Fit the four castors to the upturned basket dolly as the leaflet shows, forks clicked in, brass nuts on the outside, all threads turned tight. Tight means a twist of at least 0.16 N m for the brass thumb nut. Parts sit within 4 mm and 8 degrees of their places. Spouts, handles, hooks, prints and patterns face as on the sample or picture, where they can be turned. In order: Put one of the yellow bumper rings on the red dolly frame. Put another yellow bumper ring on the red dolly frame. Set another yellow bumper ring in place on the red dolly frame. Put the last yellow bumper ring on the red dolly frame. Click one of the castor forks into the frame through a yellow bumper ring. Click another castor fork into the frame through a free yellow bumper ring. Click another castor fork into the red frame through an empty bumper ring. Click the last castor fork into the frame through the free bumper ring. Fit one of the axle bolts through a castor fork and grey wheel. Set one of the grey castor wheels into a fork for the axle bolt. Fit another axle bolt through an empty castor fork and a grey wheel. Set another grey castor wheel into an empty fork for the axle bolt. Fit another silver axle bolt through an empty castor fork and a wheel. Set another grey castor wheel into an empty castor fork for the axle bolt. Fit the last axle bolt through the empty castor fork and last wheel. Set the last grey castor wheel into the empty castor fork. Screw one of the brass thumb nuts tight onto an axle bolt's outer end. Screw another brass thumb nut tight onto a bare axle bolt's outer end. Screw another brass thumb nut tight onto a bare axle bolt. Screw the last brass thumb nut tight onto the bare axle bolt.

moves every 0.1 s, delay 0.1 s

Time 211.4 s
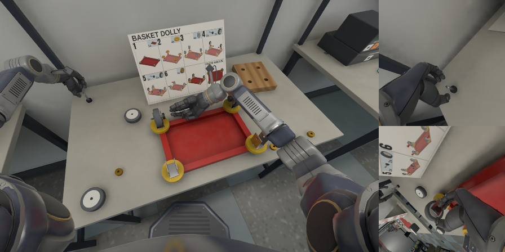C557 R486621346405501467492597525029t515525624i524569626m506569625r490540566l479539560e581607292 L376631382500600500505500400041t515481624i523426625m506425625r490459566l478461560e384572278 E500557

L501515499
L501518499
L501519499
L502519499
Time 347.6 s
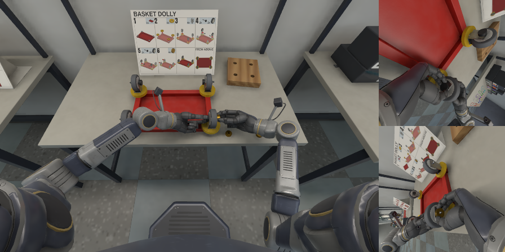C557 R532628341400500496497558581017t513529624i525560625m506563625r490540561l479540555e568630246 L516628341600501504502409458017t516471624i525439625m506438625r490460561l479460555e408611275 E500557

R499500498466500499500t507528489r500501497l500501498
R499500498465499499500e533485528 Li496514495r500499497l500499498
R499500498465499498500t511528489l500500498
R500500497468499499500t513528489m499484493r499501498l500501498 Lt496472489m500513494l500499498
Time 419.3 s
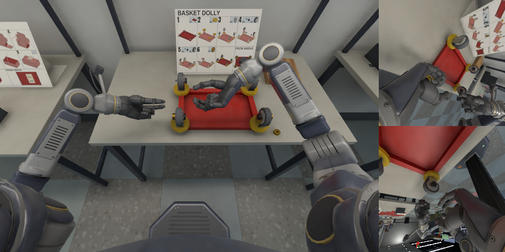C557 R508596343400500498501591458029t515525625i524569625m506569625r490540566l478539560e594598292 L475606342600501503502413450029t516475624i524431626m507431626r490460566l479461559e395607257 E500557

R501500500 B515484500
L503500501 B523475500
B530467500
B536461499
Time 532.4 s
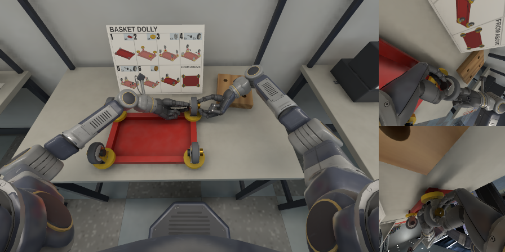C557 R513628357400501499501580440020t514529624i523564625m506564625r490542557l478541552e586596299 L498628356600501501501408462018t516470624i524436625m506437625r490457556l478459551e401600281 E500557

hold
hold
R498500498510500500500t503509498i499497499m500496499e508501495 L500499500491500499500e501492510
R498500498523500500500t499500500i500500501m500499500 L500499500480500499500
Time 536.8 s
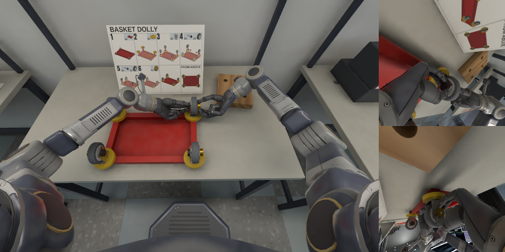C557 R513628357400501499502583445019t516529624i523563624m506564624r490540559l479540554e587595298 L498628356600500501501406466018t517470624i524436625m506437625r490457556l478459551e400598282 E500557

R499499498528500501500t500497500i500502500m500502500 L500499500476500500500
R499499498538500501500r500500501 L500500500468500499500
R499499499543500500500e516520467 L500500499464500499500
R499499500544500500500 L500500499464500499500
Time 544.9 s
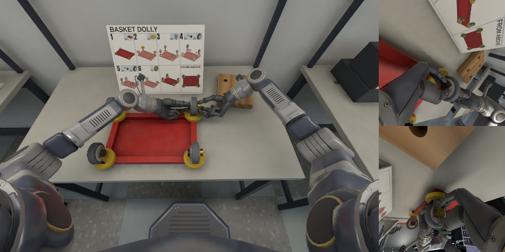C557 R513628357400501500501593464016t509530624i525558625m506565625r490543556l478542551e592598293 L498628356600500500500407462017t519470624i524439625m506439625r490457556l478458551e400599282 E500557

Rt498500500i500501500m500501500l500499501 Lt500501500i500499500m500499500
Rt499498500i500502500m500502500r500499500 Lt499502500i500498500m500498500r500501500
Rt499497500i500503500m500504500 Lt499503500i500496500m500496500
Rt500497499i500505500m500504500 Lt499503500i500495500m500496500
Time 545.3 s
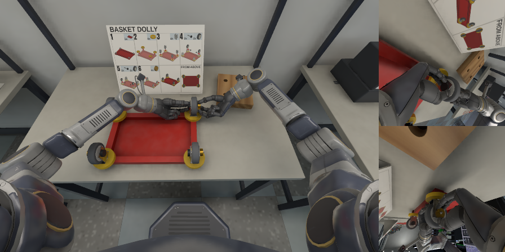C557 R513628357400501500501593463020t508528624i526559624m506566624r490542556l478541551e592598293 L498628356600500500500407462021t520473624i524438625m506437625r490459556l478459551e400599282 E500557

Rt504496500i499510501m500506501r500498503l501500501 Lt497504500i500492500m500493500r500501502l501502502
Rt505498501i499511501m500506501r500499506l501498506 Lt497501500i500492500m500493500r500501506l501501505
Rt506499501i498510501m500506501r500499505 Lt497500500r500501505l501501504
Ri498508501m500506501r500500503l500499503 Lt498499500i500495501m501496500
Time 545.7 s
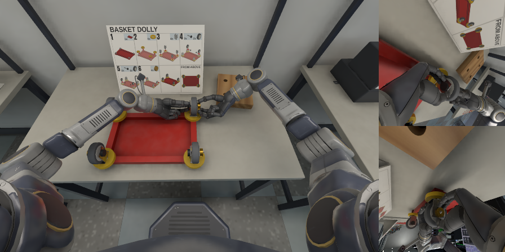C557 R513628357400501500501593463030t511524624i524567625m506571625r490540560l478539555e592598293 L498628357600500500500408462030t517476624i523432625m506431625r490460560l478460554e400599282 E500557

R498500498502500500500i498506501r500500502l500500502 Lr500500505l500500503
R498500498513500500500r500500502 Lm501498501l500500503
R498500498526499500500t501500500r500500502 Lt499500500i501496501
R498500499533499500500m501502501r500500502l501500502 Ll500500502
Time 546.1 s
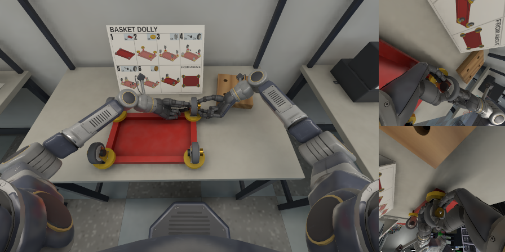C557 R513628357400501499501597476033t514524624i522571625m506574625r490540563l478539558e593599291 L498628357600500500500408462030t516476624i523431625m507429625r490460565l478460558e400599282 E500557

R498500500534500501500i500502501r500500502e507519472 L501500499m499500501r500500501
R498500500534500501500i502500500m501502501r500500502 Li501497501
R498501501534500501500i501498500
R497501500535500501500i501497500e494524469 Li500499501m500501500
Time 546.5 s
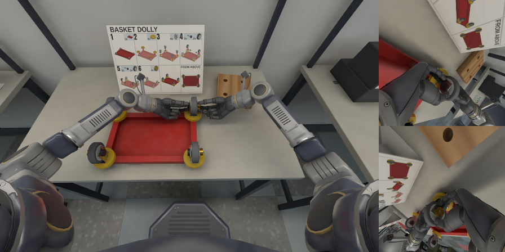C557 R513628357400501499501596527033t515524624i522573626m506572625r490540566l479539559e596607279 L498628357600500501501408462031t515476624i524429626m506430626r490460566l478460559e400599282 E500557

R498500499532500501500i501497500m500504501
R498499499520500501500i502497500m500504501 Li500499500
Ri502497500 Li500499500
Ri501497500 Lm500501500
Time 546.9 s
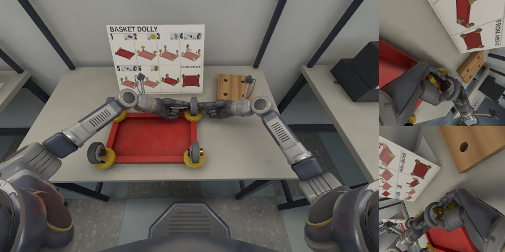C557 R513628357400501500501580560032t515524624i524571626m506573625r490540566l479539559e594615268 L498627357600500501501408462031t515476624i524430626m506430626r490460566l478460559e400599282 E500557

Li500500501
Ri500498500 Li500500501
Rm500502501 Li501500500
Ri500498500 Li500500499
hold
Ri500498499
Rm500501500 Li500501500
hold
Rt500503500i500496500m500496500 Lt500496500i500504500m500504500
Rt500504500m500495500 Lt500495500i500505500m500505500
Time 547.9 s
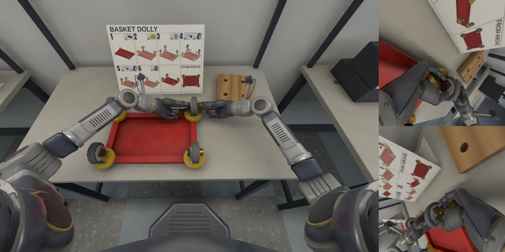C557 R513627357400501500501580560031t515524624i524567625m506574625r490540566l479539559e593616267 L498628357600500500501408462030t515476624i524430625m506431625r490460566l478460559e400599282 E500557

Rt500504500 Lt500495500i500505500m500505500
Rt500499500i500496500m500495500 Lt500499500i500506500m500505500
Ri500496500m500495500 Li499507500m500503500
Ri500496500m500495500 Lt500500499i499507499m500501499
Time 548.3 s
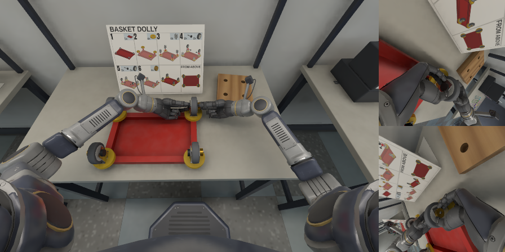C557 R513628357400501500501580560026t515526624i524563625m506571625r490540566l479539559e593616267 L498628357600501501501408462023t515473625i524433626m506436626r490460566l478460559e400599282 E500557

Ri499501500m500494500 Li499509499m500500499
Rm500494500 Li500508499
Rm500494500
Lt500494499i499504498m500503499
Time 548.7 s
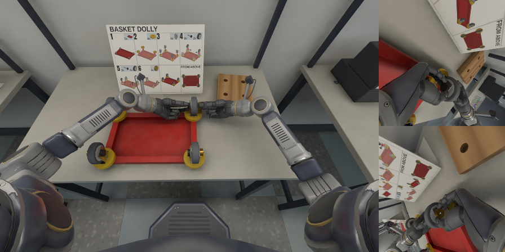C557 R513628357400501500501580560024t515525624i524563625m506567626r490540566l479539559e593616267 L498628357600501501501408462022t515474624i524438626m506436625r490460566l478460559e400599282 E500557

Rm500494499 Lt502482495i498509496m499508497r500500497l501500498
Rm500494499 Lt503472490i497514494m499513494
Rt501506499i500497499m500496498 Lt503470489i497517494m499514494r500500497l501499497
Rt502518495i499491497m500491496r500501498l500500498 Lr500500497
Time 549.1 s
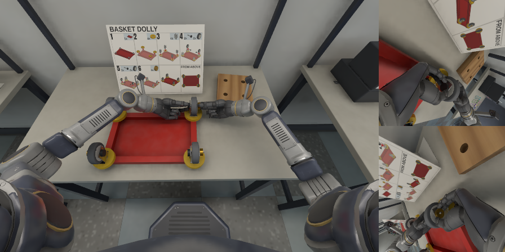C557 R513628357400501500501580560023t515525624i523563625m506563626r490540566l479539559e593616267 L498628357600500501501408462018t515471624i524439625m506437625r490460564l479460558e400599282 E500557

Rt503528490i498486495m499486493r500500497 Lt503472489r500500497l500500498
Rt503529489i498486495m499484493l501500497 Lm500514494r500500497l500500498
R498499498498500500500r500500497 Lr500500497l500500498
R498500498486500500500r500500497l501501497
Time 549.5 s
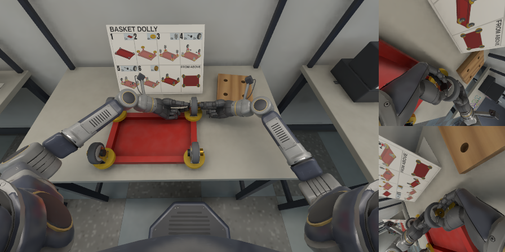C557 R513628357400501500501580560018t516529623i523561625m506563625r490540563l479539557e593616267 L498628357600500501500408462017t515470624i524439626m506437625r490460561l479460555e400599282 E500557

R498500498472499501500t502527490 Lr500499497l500499498
R498500498466499501500r500500497l500500498e507475534
R498500497465500500500t504528490l500500498
R498499496464500500500 Lt499473489r499499499l500499498
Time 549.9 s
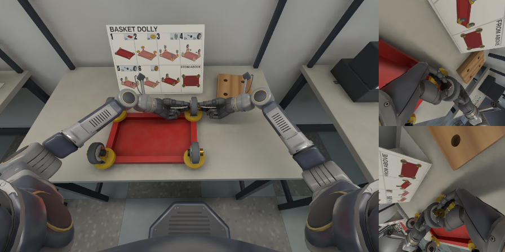C557 R513628357400501500500595532018t512529624i524560624m507563625r490540560l479540554e596609276 L498628357600500500500407462017t518470624i524439626m506438625r490459558l478459553e400599282 E500557

R498499496464499500500t508528490i498489496m498483493r500501498l500501498
R498499496464499500500t511528489m498483493
R498498495466500501500m498482492r499501498e487482529 Lt496473489m500512494r500499499
R498498495478500501500t515528489r499501499l500501499
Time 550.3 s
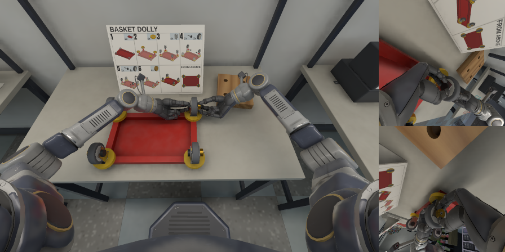C558 R513628357400501500501599488017t508529623i524558624m506564625r491541558l479540553e594601288 L498628356600500500500407462016t520470624i524439626m505439625r490458557l478458551e400599281 E500557

hold
Lt493474489r500499500
Rt514528489i497489495r500501499
Lt491474490
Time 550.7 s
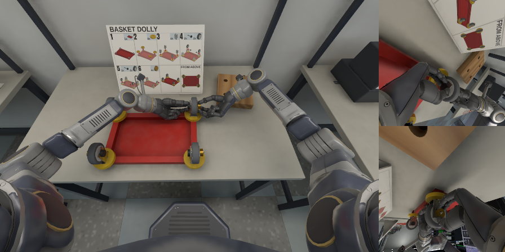C558 R513628357400501500501593464016t510530623i525559625m505563625r490542557l478541551e592598292 L498628356600500500500407463015t521469623i524440626m505439625r490458556l478458551e400599281 E500557

Rt511522492i497490496m500486494 Lt495480493i497513495m500510495
Rt504509498i499496499m500495498 Lt497492498i499505499m500504499
Rt500499500i500501500m500501500r500499501 Lt500501500i500499500m500499500
Rt500498500i500502500m500502500 Lt500502500i500498500m500498500
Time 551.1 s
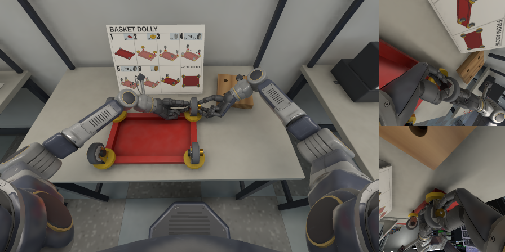C558 R513628357400501500501593464017t510529623i525559624m505563625r490542556l478541551e592598292 L498628356600500501500407463015t522470623i524440626m505439624r490457556l478458551e400599281 E500557

Rt500497500i500503500m500503500 Lt499503500i500497500m500496500
Rt500496499i500504500m500504500 Lt499504500i500496500m500496500
Rt500497500m500504501 Lt496505500i500491500m501495500r500500503l500501501
Ri500504501m500504501 Lt495502501i500491500r500502506l501502505
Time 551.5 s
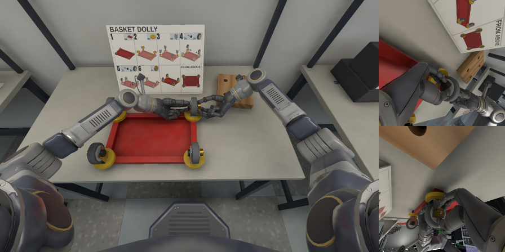C557 R513628357400501500501593464023t510526623i525562624m505566624r490541557l478541551e592598292 L498628356600500501500408462022t522473624i524438625m505435625r490457556l478458551e400599282 E500557

Rm500504501 Li500491500r500501504l500502504
Ri499503501 Lt497499500i500493500r500503504l501502506
Rm500503501 Lt498500500r500502504
Rm500503501 Li500495501l501501504
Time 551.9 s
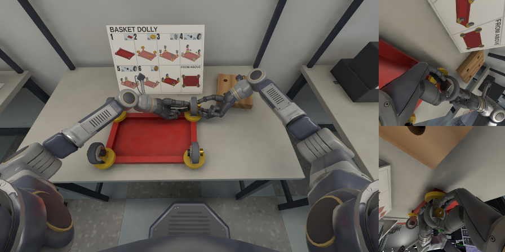C557 R513628357400501500501593464027t510524623i525564625m505569625r490541557l478541551e592598293 L498628357600500500500408462029t517475624i524431625m506431625r490459561l478460555e400599282 E500557

Lm501500501
Ri501502500 Li500497501r500499502
hold
Li500498501m500499500
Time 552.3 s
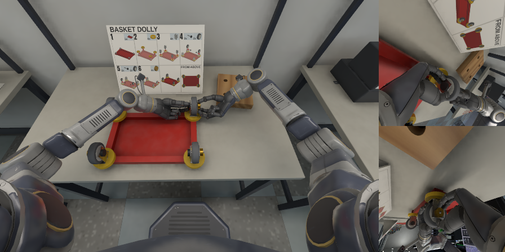C557 R513628357400501500501593464028t510524623i524565625m505569625r490541557l478541551e592598293 L498628357600500500500408462030t516476624i523429625m506432625r490460565l479461559e400599282 E500557

R500499499 L499500499i500499501
R503499499 L496499499
R509496499499500500500i500500501m499502501 L491496499i500501500
R515492499t501501500i500501500m500499500r500500502l500499501 L486492499501500500500i500503499
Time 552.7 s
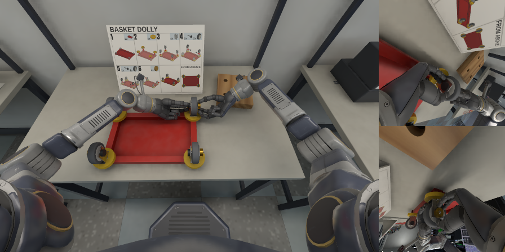C557 R514628356400501499501593463030t510524623i525566625m505571625r490541557l478541551e592598293 L497628356600500500500408462031t516476624i524428626m506431625r490460566l479461559e400599281 E500557

R518486499502499500500t503501501i499501500m501497500r500499504l501497503 L482486499502501501500
R518481498505497499500t504496501i499506500m502502500l500498505 L481480498504502502500t499504500i500498500m500496500
R515478498509495497500t504487501i499514501m501512500r500499506 L482475497507504505500t500512500i500488500m500488500
R512478497512493497500t502480501i499521501m501520500l500500502 L483472497510506507500t500520500i500481500m500481500e487480501
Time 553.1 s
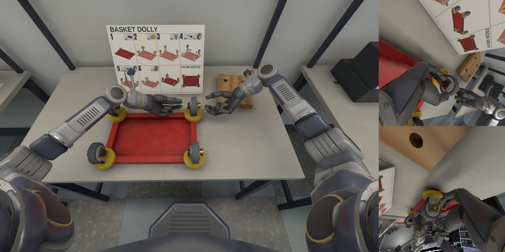C557 R522621356400502497503595468033t513523624i524570625m506571626r490540561l478539555e595596292 L489621356600503498502409458034t515477624i524429625m506429625r490460566l479461559e396597279 E500557

R511479497514492497500t501484500r500501503l501500502 L485471496512508508500t500516500m500484500e487479502
R509481497515491496500r500500502 L486472495513509508500e489481501
R509481497516491496500i500503499l501500502 L486473495514509508500
R509481496516491496500r500500501l500500502e510486500 L486473495514508509500
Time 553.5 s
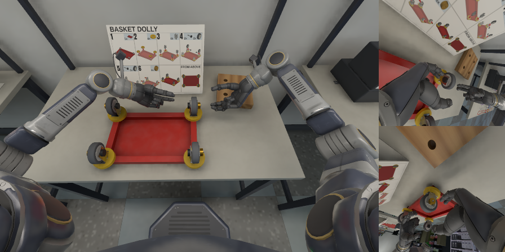C557 R526613355402510485511599489069t514505624i524589626m506589626r490540565l479539558e600591291 L482609354598516488506419441069t515495624i524411625m506411625r490460566l479461559e390588279 E500557

R508481496516491496500 L486473495514508509500
R509481496516491496500 L486473495514509509500
R509481496516491496500 L484477494514509509500
R509481497516491496500 L482481493514508508500
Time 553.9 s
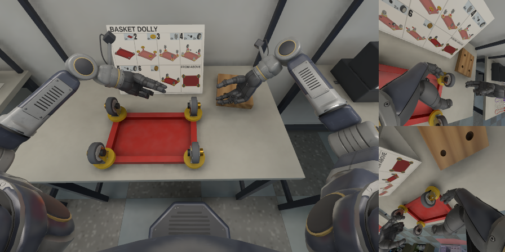C557 R530605353405521476517597516070t514504624i524590625m506589625r490540566l479539559e604586291 L476598352592533481508435425070t515496624i524411625m506411625r490460566l479461559e386581278 E500557

R508481496516491496500 L479487492513508508500e491490489
R508482495516491496500 L476492491513509509500
R510484495516491496500 L475496490514509509500
R512487495516491496500 L474497490514508509500
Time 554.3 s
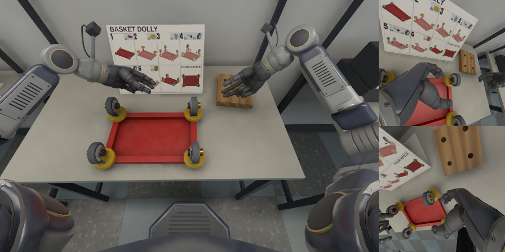C557 R534598352411533470519589541070t515504624i524590625m506589625r490540566l479539559e608582289 L466594349584549478505452412070t515496624i524411625m506411625r490460566l479461559e383577273 E500557

R514491494516491496500e509496490 L474499490514508509500
R516494492516490496500e510498487 L474500490514509509500
R517497492516490496500e510502485 L475502489513509509500
R517498492516491497500e509505484 L475504489513509509500
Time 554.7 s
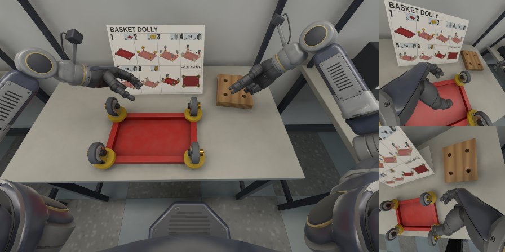C557 R541595349418547467517575564070t515504624i524590625m506589625r490540566l479539559e612581284 L454595345574564480498472404070t515496624i524411625m506411625r490460566l479461559e380578264 E500557

R518498491515491497500 L475507490514508509500
R518498491516491496500 L476509490514508508500
R517499492516491496500 L479508491512508508500e500508481
R517500492516491496500 L482507492510507507500e500505484
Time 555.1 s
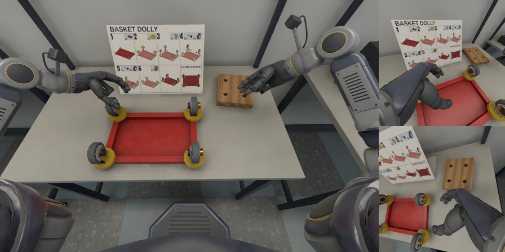C557 R549595346425559469510556582070t515504624i524590625m506589625r490540566l479539559e616583277 L442599341563577486488491401070t515496624i524411625m506411625r490460566l479461559e379583254 E500557

R517501491516491496500 L487505494507505505500
R517502491516491496500 L492503496505503503500
R517504492516491496500 L497501498
R517506492516491496500
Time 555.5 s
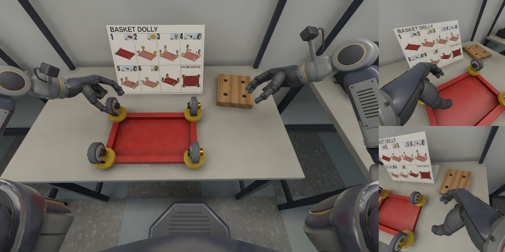C557 R557596343433570475501534594070t515504624i524590625m506589625r490540566l479539559e618588268 L437601339556582490482500402070t515496624i524411625m506411625r490460566l479461559e379585249 E500557

R516507491515491496500 L500500499
R516506491515491496500e498513478
R514505492514492496500e497512480
R512505493513493497500e496512483
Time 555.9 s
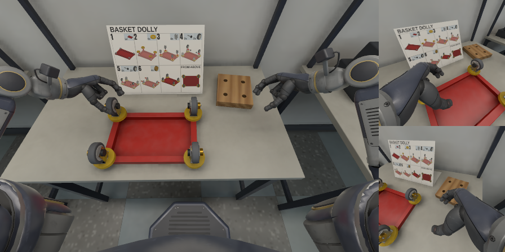C557 R564600340441579484489512599070t515504624i524590625m506589625r490540566l479539559e617595258 L437601339556582490482500402070t515496624i524411625m506411625r490460566l479461559e379585248 E500557

R509504495509495498500
R506502496505497499500
hold
R500500499501499500500
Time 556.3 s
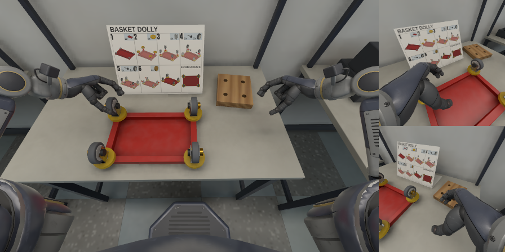C557 R567601339443582490483500599070t515504624i524590625m506589625r490540566l479539559e615599252 L437601339556582490482500402070t515496624i524411625m506411625r490460566l479461559e379585248 E500557

hold
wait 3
R501499499
R501500499
R501500499
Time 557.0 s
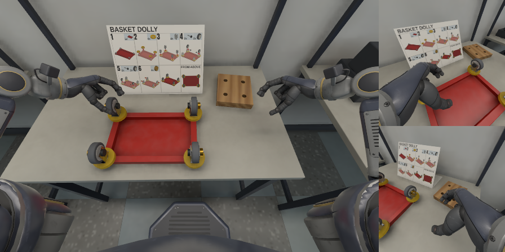C557 R567601339444582490482500598070t515504624i524590625m506589625r490540566l479539559e615599252 L437601339556582490482500402070t515496624i524411625m506411625r490460566l479461559e379585248 E500557

hold
hold
hold
hold
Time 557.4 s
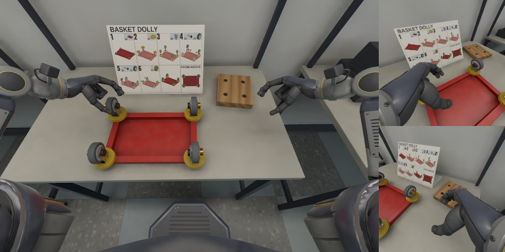C557 R568601339444582490482500598070t515504624i524590625m506589625r490540566l479539559e615599252 L437601339556582490482500402070t515496624i524411625m506411625r490460566l479461559e379585248 E500557

hold
hold
hold
hold
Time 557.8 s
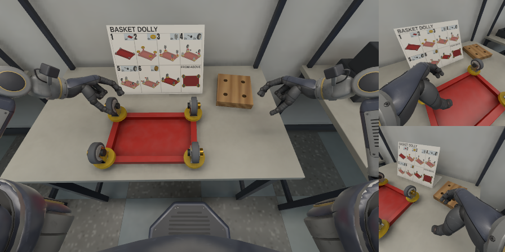C557 R568601339444582490482500598070t515504624i524590625m506589625r490540566l479539559e615599252 L437601339556582490482500402070t515496624i524411625m506411625r490460566l479461559e379585248 E500557

done
